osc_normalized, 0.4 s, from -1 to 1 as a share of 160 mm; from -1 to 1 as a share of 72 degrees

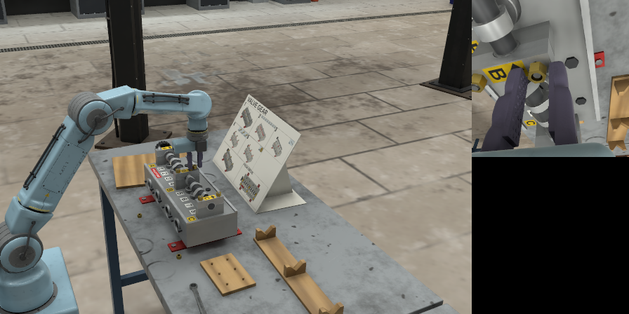R 618 85 184, -1 -1 -100, 100 -6 -1, 20. Base. Camera 83 -1295 922, 39 81 -43, 90 -43 1

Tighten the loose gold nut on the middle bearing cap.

[-0.018, 0.046, -0.005, 0.009, 0.008, 0.656, 0.44, 0.000, 0.000, 0.000]
